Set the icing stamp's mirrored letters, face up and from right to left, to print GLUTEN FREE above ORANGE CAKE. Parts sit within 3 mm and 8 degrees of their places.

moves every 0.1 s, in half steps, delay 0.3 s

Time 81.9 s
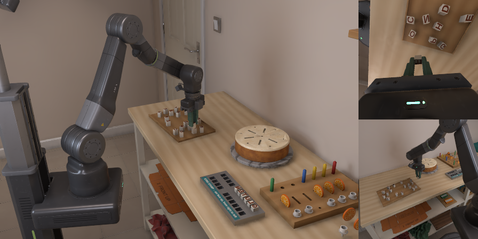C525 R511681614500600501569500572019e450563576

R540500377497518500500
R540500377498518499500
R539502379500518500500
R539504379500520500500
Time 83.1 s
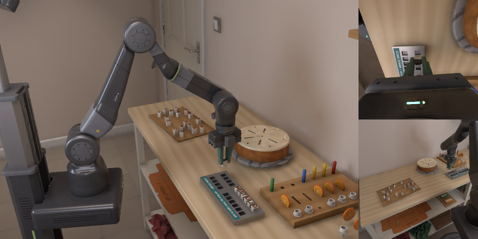C525 R536684537499600501593501538019e468565544

R503512490
R500502497
hold
hold
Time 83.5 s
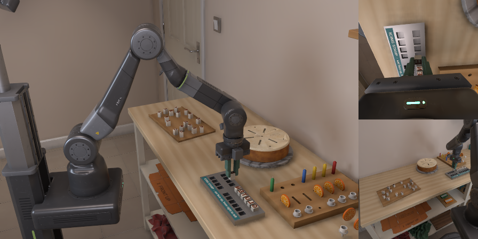C525 R540688527499600500593500536019e472568540

hold
hold
R497500503
hold
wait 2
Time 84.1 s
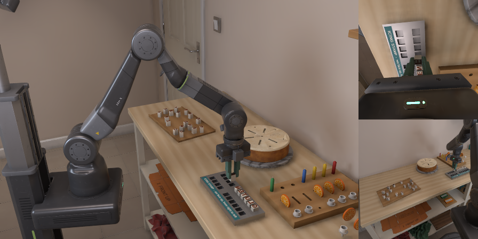C525 R540688527500600500593500536019e472568541

R497500500
R497506500
R497510500
R500510500
R500508500
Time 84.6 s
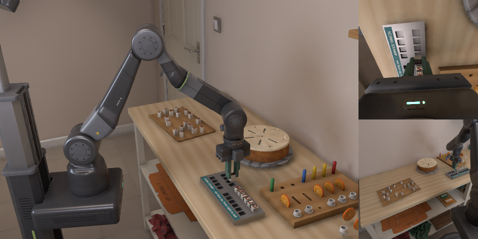C525 R539688527500600500593500536019e472568541

R497510500
R497510500
R497510500
R497510500
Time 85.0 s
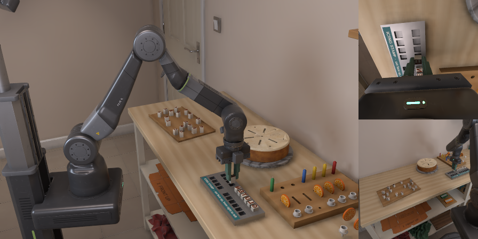C525 R540691527500600500593500536019e474569541

R497510500
R500510500
R500512500
R497510500
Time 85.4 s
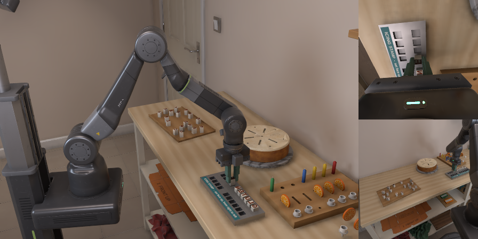C525 R539693527499600500593500536019e475570541

R497506500
hold
hold
R497500500500500500510
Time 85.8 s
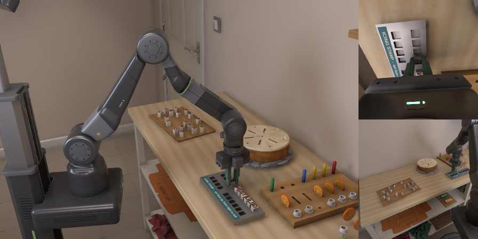C525 R539696527500600500593500536019e476571541

R497500500500500500508
hold
hold
R500498500
R499484502
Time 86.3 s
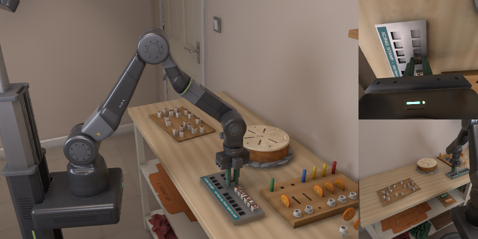C525 R539696527499600500593501536029e476571541

R497464503
R489458525
R481466554501498498500
R471476588500494500500
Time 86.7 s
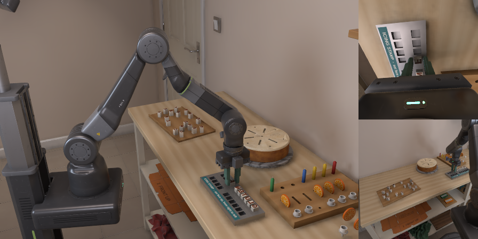C525 R539693528499600500593501536027e474569541

R464480611500490500500
R460484623500488500500
R458486624500488500500
R458490624502486501500
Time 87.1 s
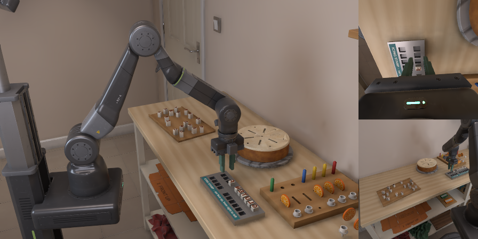C525 R534687545500600500592500540027e467565549

R460492623502486501500
R460494623501486498500
R458494624501486498500
R458494624502486501500
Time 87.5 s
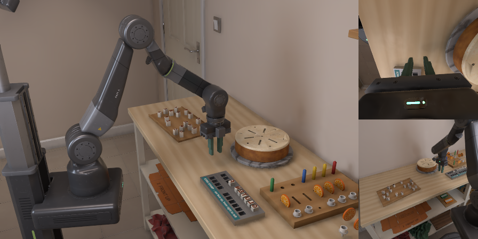C525 R526685571499600500588501548027e460563560

R458496624502486501500
R458498624503486500500
R460500623501488498500
R460500623500488500500
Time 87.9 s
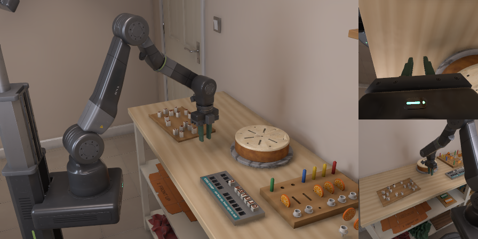C525 R518684598500600500582500557027e454563572

R460500623502486501500
R460500623502486501500
R460500623502486501500
R460502623503486500500
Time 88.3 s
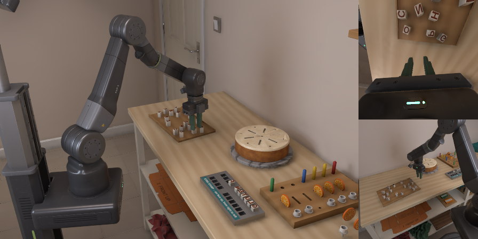C525 R509684625500600499576500565027e450567584

R460504623501486498500
R460504623500486500500
R460506623502486501500
R463508613503488500500
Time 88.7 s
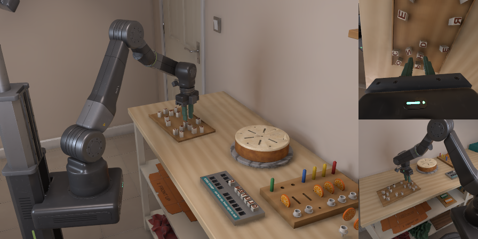C525 R501685652500600500569500573027e447574598

R465510601501492498500
R473512579500496500500
R481512554502498501500
R490508528
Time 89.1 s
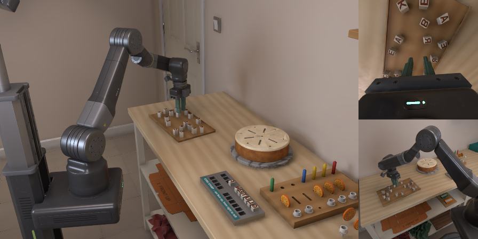C525 R493687677500600499562500578027e444584612

R495502509
hold
R500498497
hold
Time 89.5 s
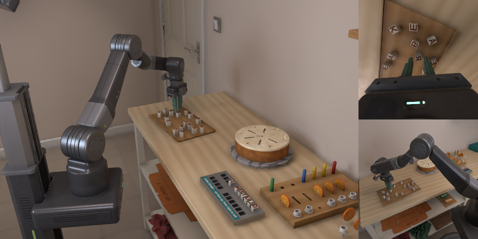C525 R491689685500600500562500579027e443589617

hold
hold
R501496496
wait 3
R498514499
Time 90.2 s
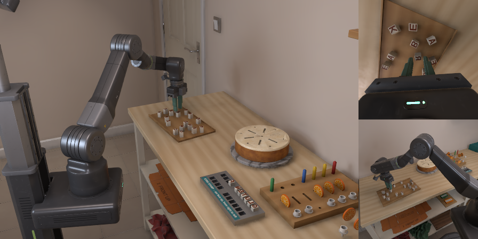C525 R491689685500600500562500579027e443589616

R500526497
R500528497
R498520496500500500486
R497512497
R498506499
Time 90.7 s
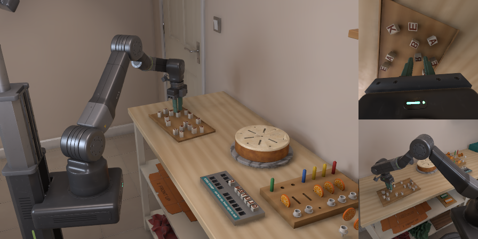C525 R491693685500600500562500579027e444591618

hold
hold
hold
hold
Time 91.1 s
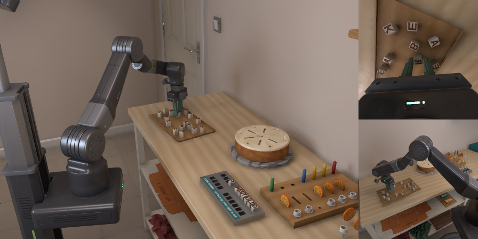C525 R491695685500600500562500579022e444592618

R498496499500500500493
hold
R498498499
hold
R500494497
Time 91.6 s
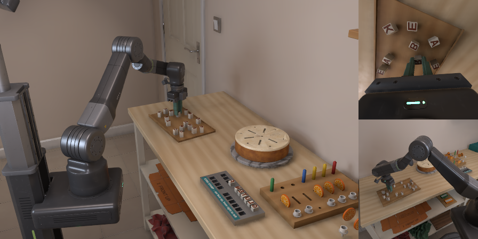C525 R491695685499600500562501579019e444592618

R500476497
R498456496
R500450487
R508456472
R519466440500502500500
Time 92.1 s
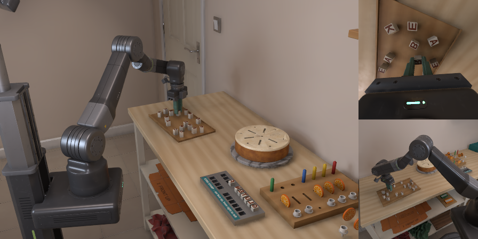C525 R491691685500600500562500579019e443590617

R526476410500506500500
R533482389500510500500
R535484381500512500500
R536488379498514499500
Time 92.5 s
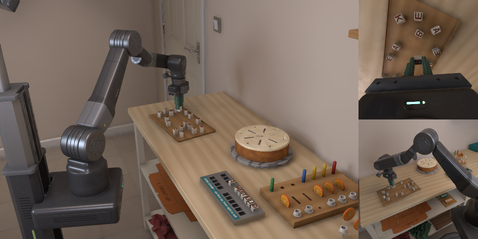C525 R495684673500600500563500577019e444581608

R536490379498514499500
R536492379500514500500
R536492379500514500500
R535494378500512500500
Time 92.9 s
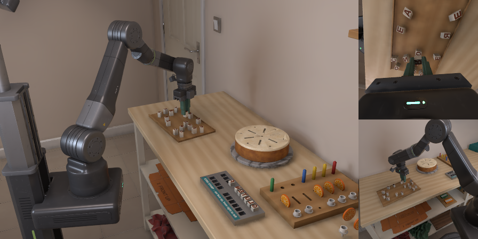C525 R502681648500600500570500571019e447571594

R535496378497512500500
R536498379498514499500
R536498379500514500500
R536498379500514500500
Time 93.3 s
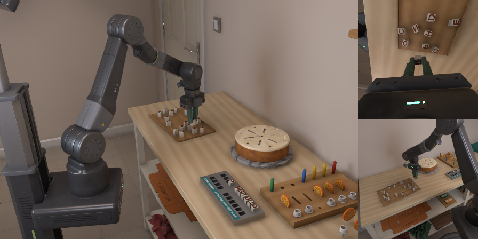C525 R510680622500600501577500564019e449565581

R536500379498514499500
R536500379498514499500
R536500379500514500500
R536502379499512502500
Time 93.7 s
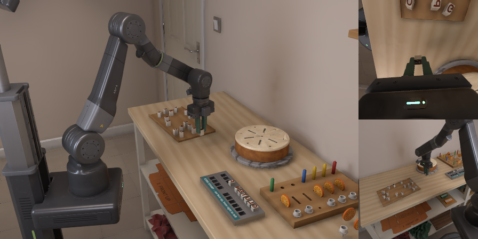C525 R519681593500600501584500554019e453562569

R536504379497512500500
R536506379498514499500
R536508379498514499500
R537510382500514500500
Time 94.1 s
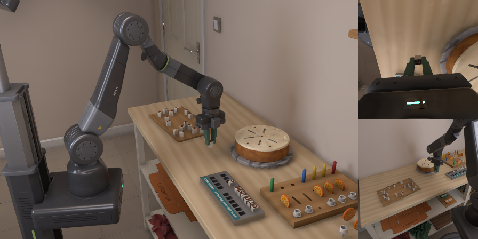C525 R526681570499600501588500547019e458561559

R534512388500512500500
R528512401498508499500
R523514420498504499500
R515518448
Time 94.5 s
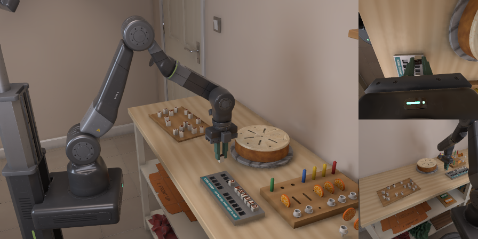C525 R534684545499600501593500538019e465563548

R508518472
R501512490
hold
R500498500500502500500
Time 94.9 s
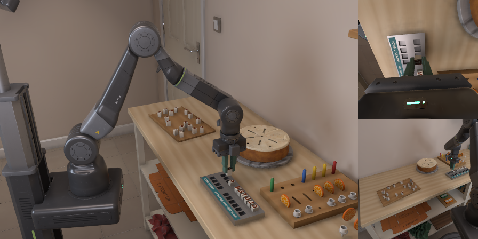C525 R538687533499600501593500536019e470566543

R500498500
hold
hold
hold
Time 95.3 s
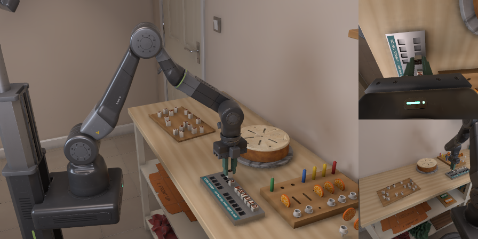C525 R538688532499600501594500535019e471567543

R497498503
hold
R496498502
hold
hold
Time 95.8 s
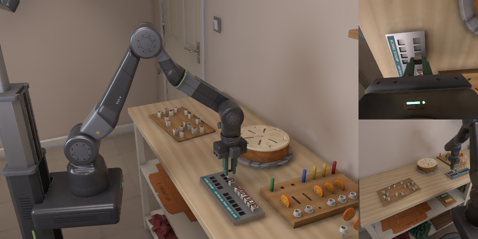C525 R538688532499600501594500535019e470567543

hold
R500502500
R500506500
R498510499
R497512500
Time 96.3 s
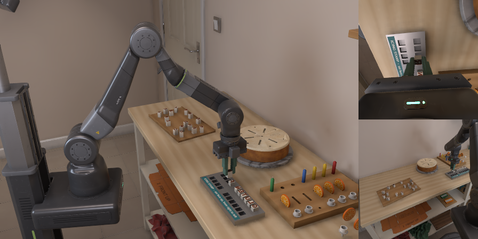C525 R537688532499600501594500535019e470567543

R497512500
R497510500
R498510499
R498510499
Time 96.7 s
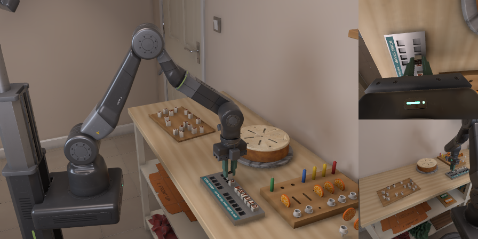C525 R538691533499600501594500535019e472568543

R500510500
R499510502
R497510500
R497514500
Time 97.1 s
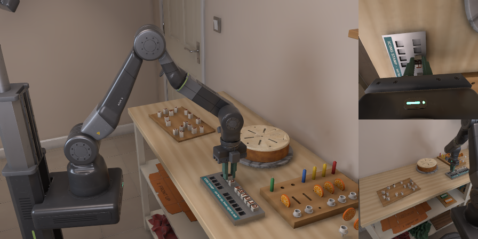C525 R538693532499600501594500535019e473569543

R498512499
hold
R497500500
hold
